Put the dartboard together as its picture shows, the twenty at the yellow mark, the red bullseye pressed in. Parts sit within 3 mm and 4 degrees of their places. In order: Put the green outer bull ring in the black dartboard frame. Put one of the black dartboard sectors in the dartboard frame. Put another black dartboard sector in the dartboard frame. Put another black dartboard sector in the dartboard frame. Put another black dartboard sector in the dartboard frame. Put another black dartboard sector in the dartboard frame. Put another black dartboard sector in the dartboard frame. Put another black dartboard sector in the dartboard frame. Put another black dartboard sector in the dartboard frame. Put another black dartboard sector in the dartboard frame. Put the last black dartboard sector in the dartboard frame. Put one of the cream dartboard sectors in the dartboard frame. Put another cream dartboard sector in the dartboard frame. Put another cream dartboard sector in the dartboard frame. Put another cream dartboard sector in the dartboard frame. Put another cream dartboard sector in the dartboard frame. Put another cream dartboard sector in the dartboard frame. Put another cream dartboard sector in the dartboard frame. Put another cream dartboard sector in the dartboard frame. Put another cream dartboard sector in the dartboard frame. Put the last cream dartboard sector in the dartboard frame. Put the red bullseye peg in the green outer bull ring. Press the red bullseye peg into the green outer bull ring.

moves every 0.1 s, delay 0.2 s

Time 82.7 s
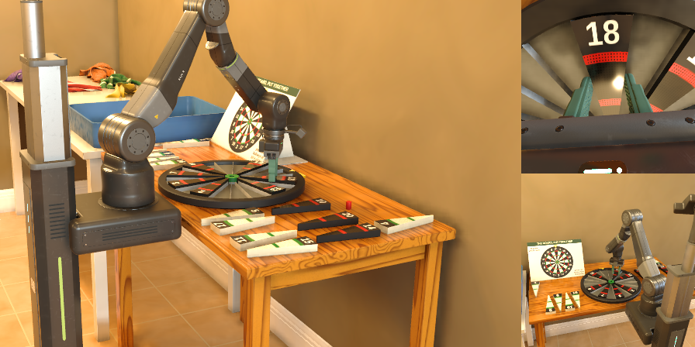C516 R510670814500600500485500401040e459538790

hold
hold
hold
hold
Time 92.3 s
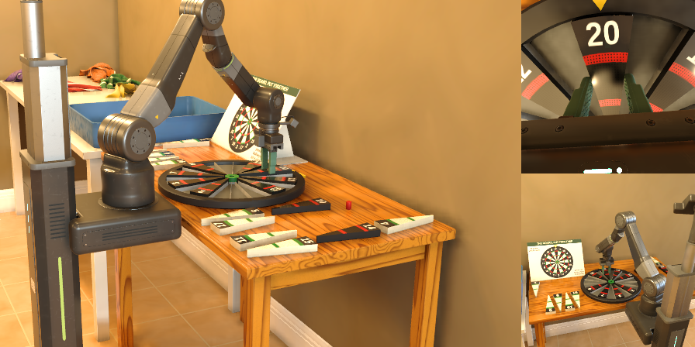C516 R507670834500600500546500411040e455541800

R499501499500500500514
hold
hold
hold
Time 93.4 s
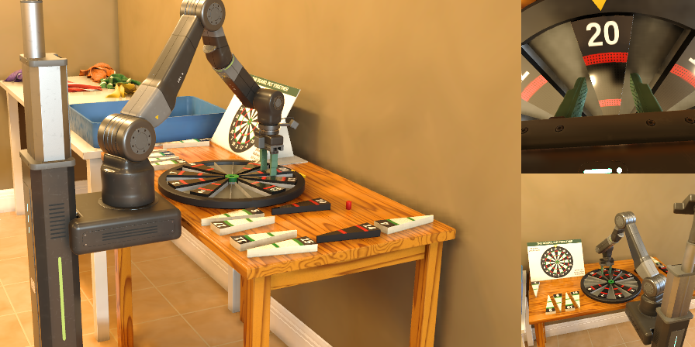C516 R507670834500600500546500411054e456542800

R511485465
R516490455
R517495449
R518498447
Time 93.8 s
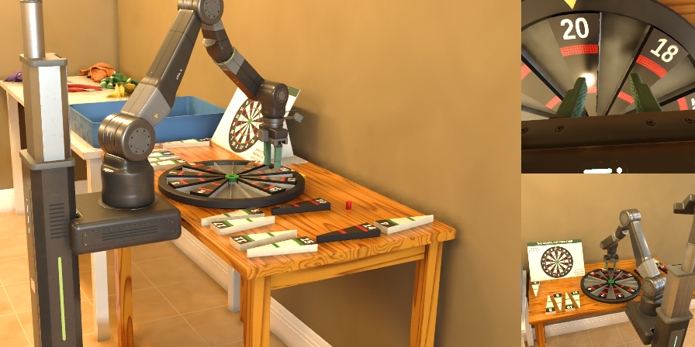C516 R510663823500600500546500411054e455537793

R517500447
R517500448
R517499448
R518499447
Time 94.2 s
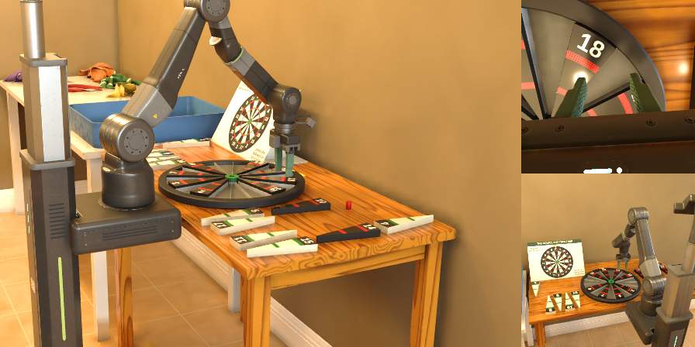C516 R519662800500600501546501411054e460534782

R518500448
R517503450
R515506453
R511512466
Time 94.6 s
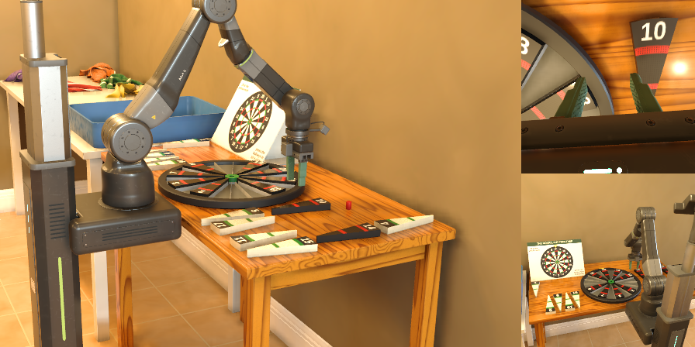C516 R527662777500600501546501411054e465534771

R506515480
R502510492
R500503498
hold
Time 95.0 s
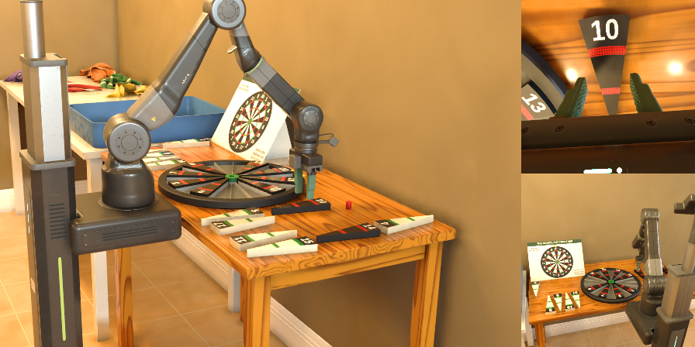C516 R531667765500600501546501411054e472537764

hold
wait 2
R498499501
hold
R499499501
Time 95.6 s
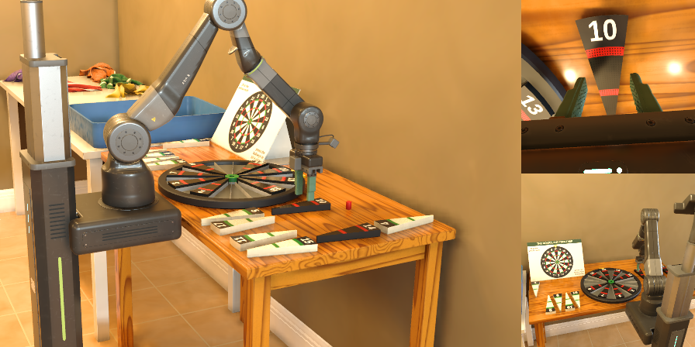C516 R531668764500600500546500411054e473537764

hold
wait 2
R499504500
R499510500
R499512500
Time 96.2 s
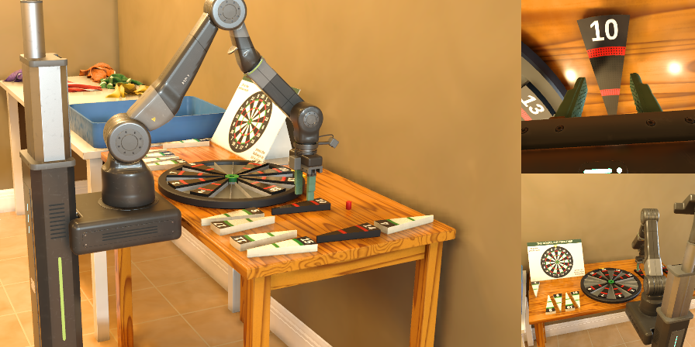C516 R531668764500600500546500411054e473537764

R499510500
R499507500
R499505500
R499503500
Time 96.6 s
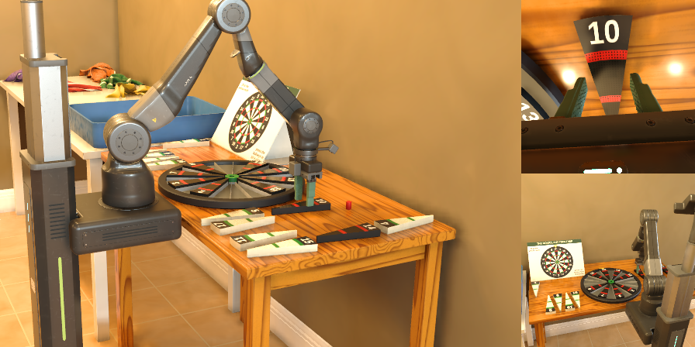C516 R531673764500600500546500411054e476540765

hold
hold
R500499500500500500477
hold
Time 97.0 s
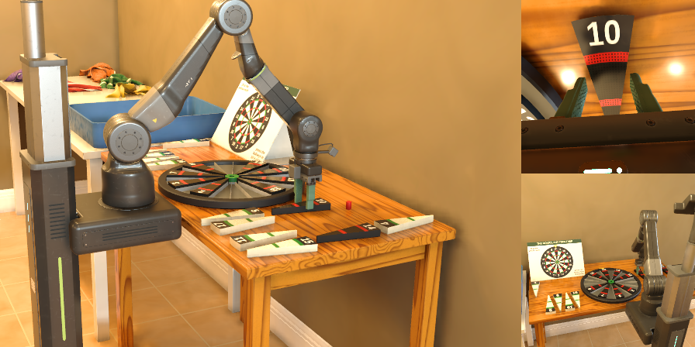C516 R531675764500600500546500411054e477541765

hold
hold
hold
hold
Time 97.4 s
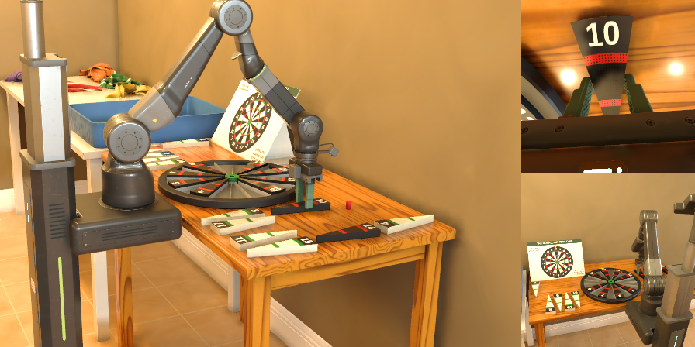C516 R531675764500600500546500411040e477541765

R499497500500500500490
R499489500
R498480500500501500500
R494472502500505500500
R490468504500509500500
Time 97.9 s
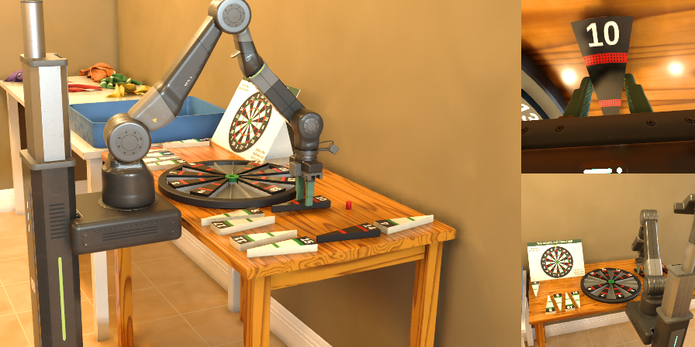C516 R531672764500600500546500411040e476540765

R487474506500514500500
R484484507500517500500
R482491508500519500500
R482494508500519500500
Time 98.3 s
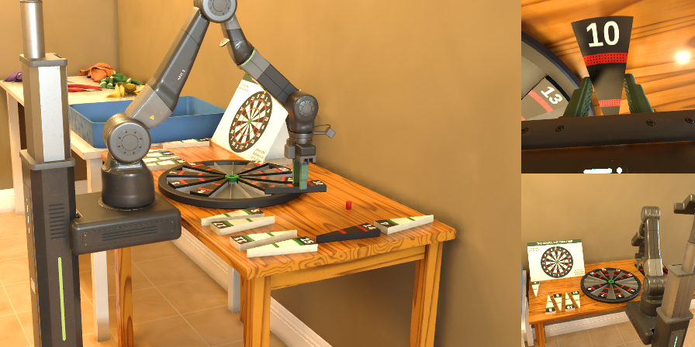C516 R527660766500600500530500405040e467533764

R483497508500518500500
R483499508500518500500
R482498508500519500500
R482499507500519500500
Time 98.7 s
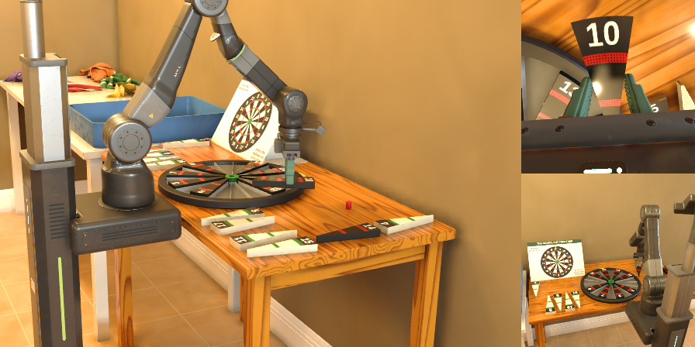C516 R520658770500600500502500400040e460529765

R482499508501518500500
R483499508501518500500
R482499507500519501500
R482499507500519501500
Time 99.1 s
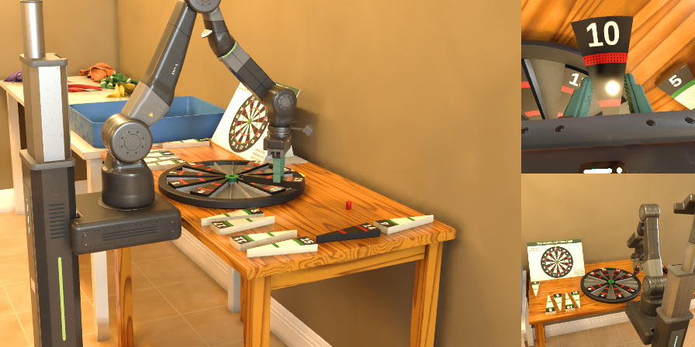C516 R512658774500600500473500404040e456527766

R482499508500518500500
R483499508500518499500
R483499508500519500500
R483499507500519500500
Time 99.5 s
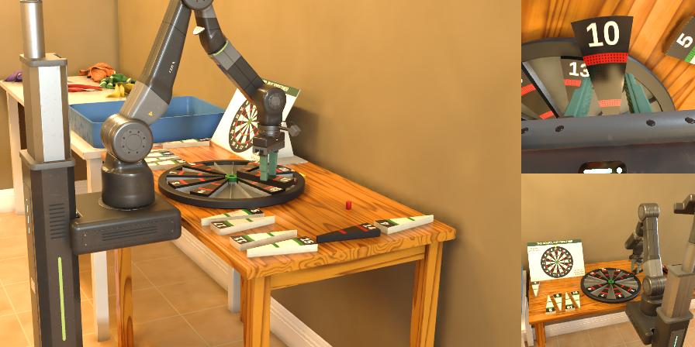C516 R504658777500600500446500416040e451525767

R483499508500518500500
R482500508501518500500
R482500508501519500500
R482499507500519500500
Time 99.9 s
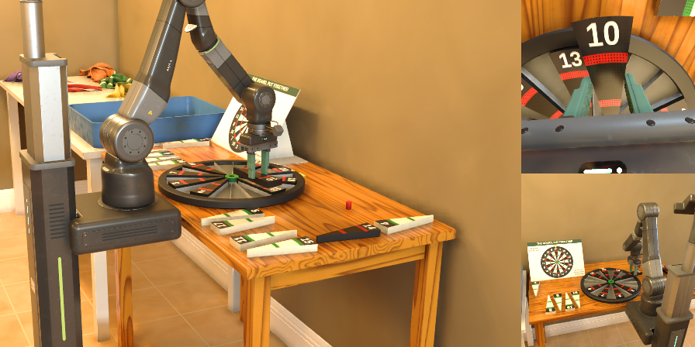C516 R497658781500600500424500435040e447523768

R483500507500518500500
R483502507500518500500
R483505508500519500500
R483508508500518500500
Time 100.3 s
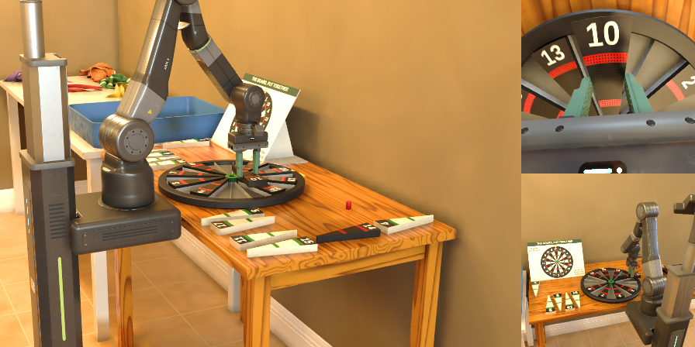C516 R489659784500600500409500459040e442522769

R487514505500513501500
R493518503501508500500
R497512501501504500500
hold
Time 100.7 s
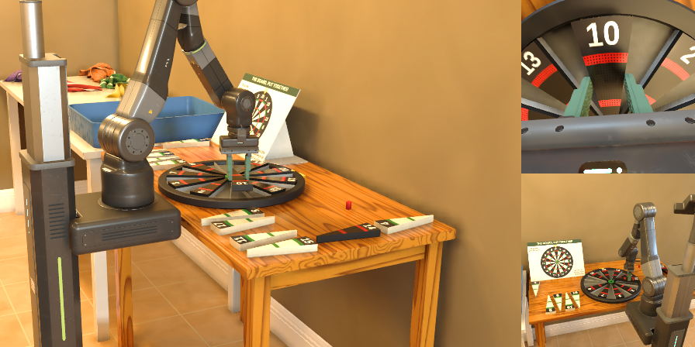C516 R483664787500600500402500482040e442523773

R499499499
hold
hold
R500503499
R500506499
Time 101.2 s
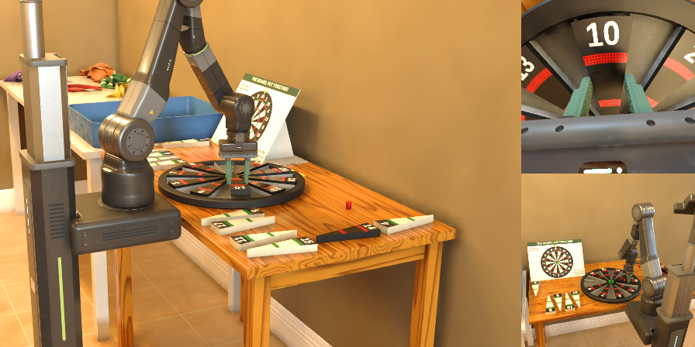C516 R483666787500600501401500484040e444524775

R500507499
R499507499
R499506499
R500504500
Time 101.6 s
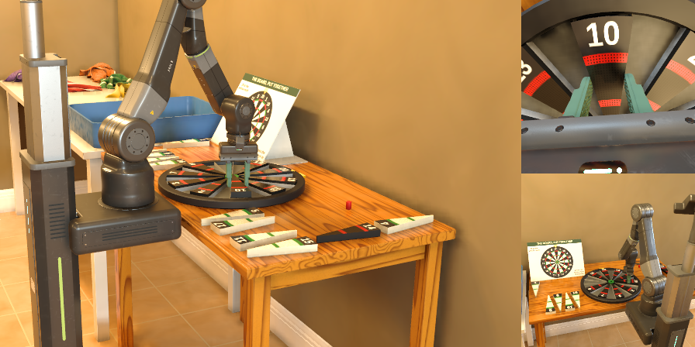C516 R483668787500600501401500484040e446525777

R500502500
R499501500500500500514
hold
hold
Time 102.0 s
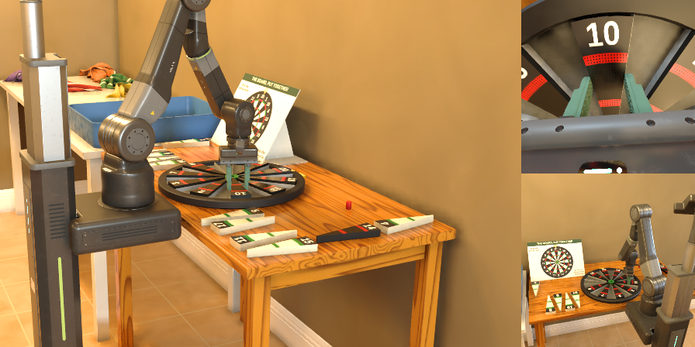C516 R483670787500600500401500483040e448527778

hold
hold
hold
hold
